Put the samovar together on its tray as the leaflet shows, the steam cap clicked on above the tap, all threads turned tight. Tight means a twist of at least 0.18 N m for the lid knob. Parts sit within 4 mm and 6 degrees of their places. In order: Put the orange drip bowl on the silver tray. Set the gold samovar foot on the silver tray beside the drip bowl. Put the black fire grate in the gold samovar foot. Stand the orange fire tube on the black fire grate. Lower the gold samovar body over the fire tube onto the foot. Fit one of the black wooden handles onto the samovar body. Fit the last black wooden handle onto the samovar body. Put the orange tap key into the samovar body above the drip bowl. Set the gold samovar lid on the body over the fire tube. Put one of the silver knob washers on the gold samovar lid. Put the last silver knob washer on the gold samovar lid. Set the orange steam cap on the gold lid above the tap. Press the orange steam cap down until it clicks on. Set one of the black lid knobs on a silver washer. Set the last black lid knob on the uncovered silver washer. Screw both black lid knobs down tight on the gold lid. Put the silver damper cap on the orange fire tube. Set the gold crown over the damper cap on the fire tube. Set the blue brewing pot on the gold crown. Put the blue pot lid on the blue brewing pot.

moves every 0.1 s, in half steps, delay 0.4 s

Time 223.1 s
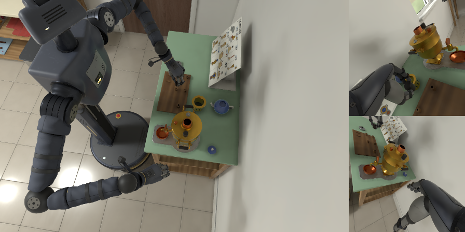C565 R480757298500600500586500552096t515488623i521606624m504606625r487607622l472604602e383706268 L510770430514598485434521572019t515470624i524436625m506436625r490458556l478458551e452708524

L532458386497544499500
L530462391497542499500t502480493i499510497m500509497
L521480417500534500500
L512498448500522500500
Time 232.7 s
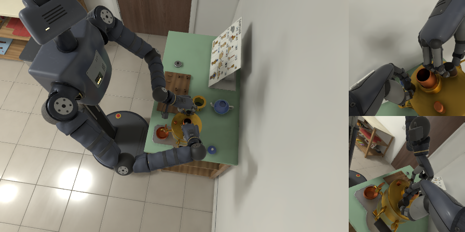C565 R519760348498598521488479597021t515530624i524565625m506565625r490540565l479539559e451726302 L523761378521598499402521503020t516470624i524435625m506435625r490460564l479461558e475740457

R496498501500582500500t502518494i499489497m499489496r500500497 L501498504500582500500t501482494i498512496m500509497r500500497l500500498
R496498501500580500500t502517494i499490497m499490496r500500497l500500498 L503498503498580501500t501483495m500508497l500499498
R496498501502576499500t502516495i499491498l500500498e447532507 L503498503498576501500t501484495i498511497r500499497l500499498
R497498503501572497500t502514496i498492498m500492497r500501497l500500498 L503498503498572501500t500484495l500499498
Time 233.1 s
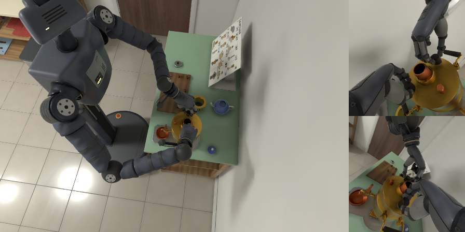C565 R519760348508598518540480589019t515530624i523565625m506565625r490540561l479540555e434733294 L523761379517598489418520554019t516470624i524436625m505435624r490460561l479460555e478734475

R499500504500570500500t502513496l500501498 L505498503498570501500i498510497m501507497r500499498l500499498
R501500502500568500500t502512497i498493498m500493498 L507498502500568500500t500485496r500499498l500499498
R501500502500570500500i499493498r499501499 L509498501500570500500m501507498
R501500502498576501500l500501499 L506500500500574500500t500486496i499510497r500499499
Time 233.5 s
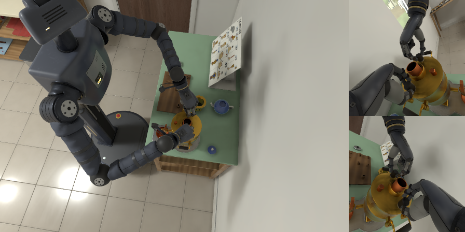C565 R518760348517598511582479554019t515530624i524565625m505564625r490540558l479540553e423740295 L523761379509598482460520589019t515470624i524436625m505436624r490459558l478459553e485720485

R503500501498580501500t501512497m500494497r499501499 L506500498498580501500m500507498r499499499
R503500503498580501500t501511497i499494498r500502499 L506500498499582503500t500487496i499509497
R503500501497568499500m501495498e530510566 L503498497498570501500m500506497
R502500499497538499500i499495499 L501498497500538500500t500488497i498508498r500499500
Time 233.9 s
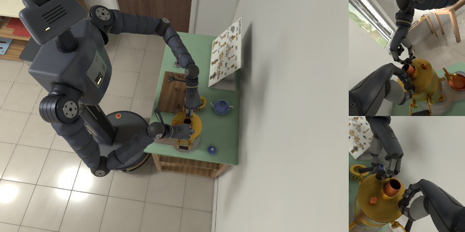C565 R518760349520598502598480505020t515529624i524565625m506564625r490542557l478541551e421750310 L524761379498598480510520598020t515470624i524436625m506435625r490458556l478458551e490714480

Rt502512497
Rt502508498i499496499m500496498
L498498501499500498500
R500500500500500500500
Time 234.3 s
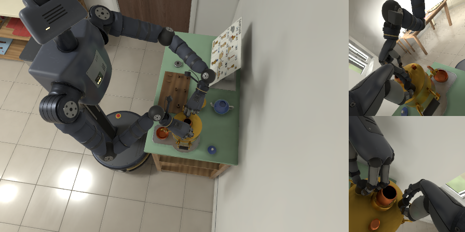C565 R519760348519598492590479461020t515529624i524564625m506564625r490543556l478542551e425753324 L525761379488598482553521582020t515470624i525436625m507435625r489457556l478458551e495713464

hold
hold
Rt502510498 L500498500
Ri499495499
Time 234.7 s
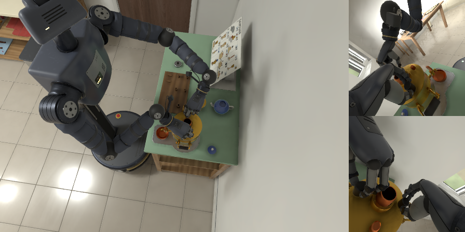C565 R519760349519598492589479460020t515529624i524564625m506564625r490543556l478542551e425753324 L525761379489598483553521582020t515471624i524436626m507435625r490457556l478458551e495713464

Rm500495498
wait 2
R499500503t501506499i499497499m500497499 L501498502t501493498i499505499m500503499
Rt500501500i500499500m500499500 Lt500499500i500501500m500501500
R498502501500494500500t500499500i500501500m500501500 L501500502500494500500t500501500i500499500m500499500
R498502501500484500500t500498500i500503500m500503500 L499500503500484500500t500503500i500498500m500498500
R497502499500454500500t500497500i500504500m500503500e483486436 L497500503500454500500t500503500i500497500m500497500
R497500499500424500500 L495502504500424500500
R496498495500418500500m500502500 L495500504500418500500
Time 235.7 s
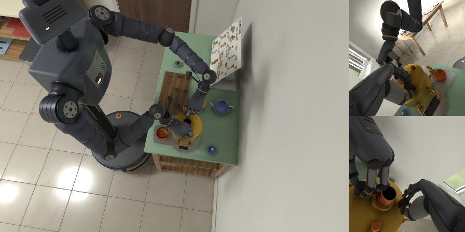C565 R519760349519598492590479462022t515528624i525565626m506565626r490543556l478542551e425753324 L525761379489598483552520583022t515472624i524435626m507434625r490457556l478458551e495713464

R498496494502426499500r500499502l500499501 L494498500498426501500m500500499
R501498496502432499500 L493500498498434501500e478508543
R503500497502432499500 L494502500498436501500e474526523
R503500497500434500500i499500500r500500502l500500501 L496500499500434500500
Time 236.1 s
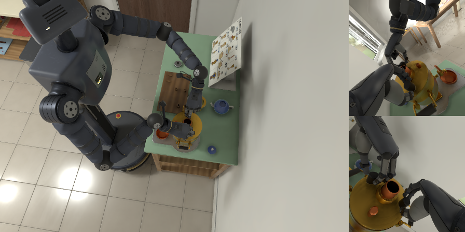C565 R518761349520598500598480506028t515525624i525569626m506568626r490543556l478542551e421748307 L524761379498598480509520598028t515475624i525432626m507431625r490457556l478458551e490714480

R501498496500432500500r500497504l501499505 L497500499500430500500
R501500496501424502500r500498506l500499504e541460478 L499500498500424500500
R504498494503416501500r500499505 L499500498500416500500
R508498499503410501500r500501503l500500502 L501500497501408497500m500502500
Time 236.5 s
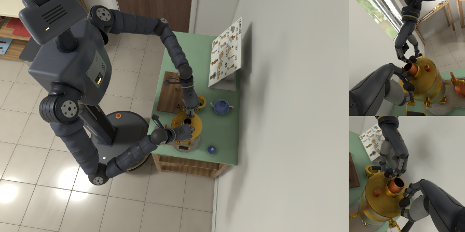C565 R518761348518598510583480552029t515525624i524569626m506569626r490542558l478541552e423737292 L523761379508598481462520590029t515475624i524432626m507430625r490457556l478458551e485718486

R508498499502406499500r500500502 L501500497502404499500
R504498501502404499500r500500502 L501500496502404499500
R504498501502414499500l501500502 L499500496502412499500e494524391
R503498501500448500500 L497500497502446499500i499499499r500500503l500501501
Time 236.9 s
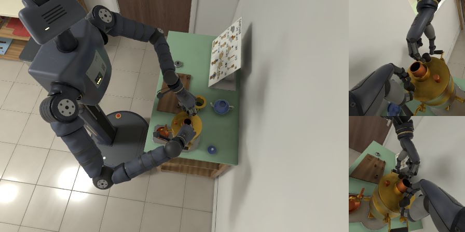C565 R519761348509598518546480586029t515525624i524569626m506569626r490540563l478540556e431731289 L523761379516598487423521560029t515475624i524432626m507430625r490457556l478458551e480729480

R501498502 Lr500502506l501502505
Rl500499501 Lr500501504
Lm500500501r500503504l500501503
Lr500501504l501502503
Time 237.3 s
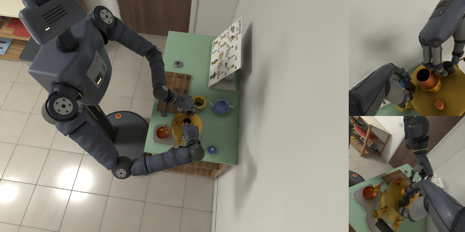C565 R519760348496598521483478596029t515525624i524569626m506569625r490540566l479540558e453722300 L524760378521598499402521499028t515475624i524432626m507432625r490457556l478458551e476739456

R502502499500500500500 L502502499r500502503l501501503
Lr500500502
R500502500 L502502499r500500502
Ll500500501
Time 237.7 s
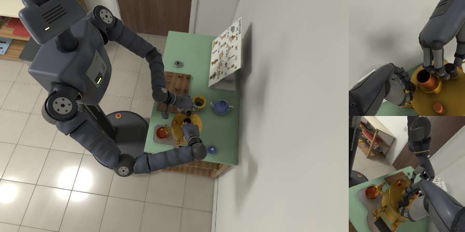C565 R519760348496598520482479596029t515525624i524569626m506569625r490540566l478539559e453722301 L523760378521598500402521498029t515475624i523431625m507431625r490460562l478461556e476739455

Ll500500501
hold
Rt500501500i500498500m500499500 Lt500499500m500501500
Rt500505500i500494500m500495500 L499500503t500495500i500504500m500505500
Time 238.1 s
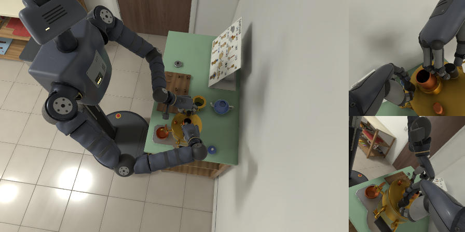C565 R519760348496598521482479596029t515525624i524569626m506569625r490540566l478539559e453722301 L524761378521598500402521498029t515475624i523431625m507432626r490460565l479461558e476739455

R499500503500502500500 L499500503500502500500
R499500503500504500500t500505499i500497499m500498499 Lt500496500
R498500501500504500500t501512497i499495498m500496498r500500498l501500498 L500500500500504500500t500499500i500499500
R500500500500506500500t502518494i499493497m499494497r500500497 L500500500500506500500t501489497i499504499m499506497r500500499l500499499
R500498500500510500500l501501497 L500500500500510500500t502480494i499509498m499510496r500500497l501500498
R498498501500530500500t502518494i499492498m499492497r500500497 L499500503500530500500t502481494l501500497
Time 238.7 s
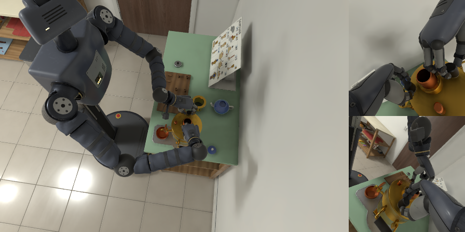C565 R519761348496598521483479596023t515527625i524565626m506565626r490540566l478539559e452722300 L524761379521598500402521499023t515472625i524433625m507435626r490460566l479461559e476739456

R496498501500558500500t502520493i498489497m500490496r500500497l501500498 L499498503500558500500t501487496i499506498m500507497r500500497l501499497e512476576
R494496502500574500500t503521493i498488497m500490496l500500498 L499498504500574500500r500500497l501499497
R494496502499578498500r500500497l500500498 L499498504498580501500
R496498501499580498500t503520493i498489497l500500498 L499498504498582501500t500486496r500500497l500500498
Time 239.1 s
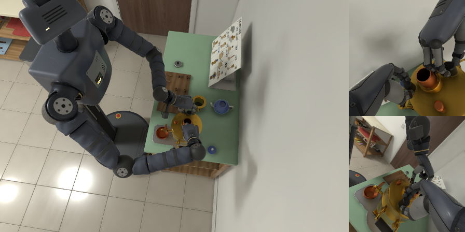C565 R519761348498598520490479597020t515530624i524565625m506565625r490540563l479540557e449724298 L524761378521598499402521506020t515470624i523434625m506436625r490460564l479461558e477738460

R496498501502580499500t503519494i498490497m500491497r500501497l500501498 L501498504500580500500t500483495i499508498m500508497l500500498
R497498503502576499500t503518494i498491497m500492497l500501498 L503498501500576500500t500482494i499509498m500509497r500499497l500500498
R497498503502572499500t503516495l500501498e461532511 L503498501499572503500l500499498
R499498503500568500500t503515496i499492498m500493498r499501498 L503498503499568503500t500483495i499508498r500499498
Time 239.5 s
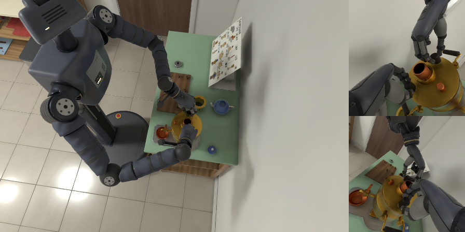C565 R519761348509598518542480589019t514530624i524564625m506565625r490540560l479540554e432729289 L524761379517598489420521556020t516470624i523434625m506436625r490460561l479460554e480729479

R499498504500566500500i499493498l500501499 L505498503498564501500
R501498504500566500500t503514496m500494498 L507498502500562500500t499485495i499507498m500508497r500499499l500499499
R501500502500568500500r500502499 L504500499500566500500t499486495m500507497
R502500499500574500500t502513496i499493498 L503500497500574500500t499487496i499506498r499499499
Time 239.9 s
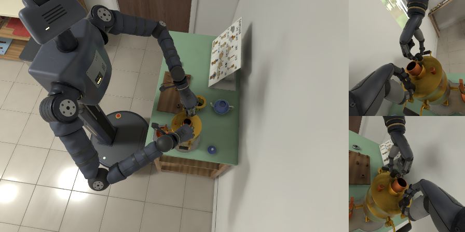C565 R518761348517598512579479558020t514530624i523565625m506565625r490541558l479541552e424733289 L524761379509598482456520588019t515470624i523434625m506436625r490459558l479460552e485719485

R503502501498578501500 L503500497498578501500r499499499
R503500503498580501500t502512497m500495498 L503500497498580501500
R503500503497560499500 L502498499498560501500t499486495i499507498m500508497
R500500500497528499500 L500498500500528500500t500485495i499508498
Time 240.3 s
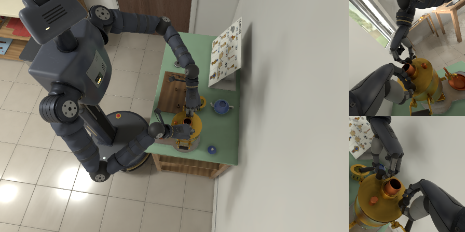C565 R519760349521598502598479507020t515530624i524565625m506565625r490543556l478542551e422746305 L525761379499598480508520598020t515469624i524434625m506436625r490458557l478458551e491713478

R498500501498506501500
Lt500484495m500509497r500499500
R500498500 L498498501t500483495
hold
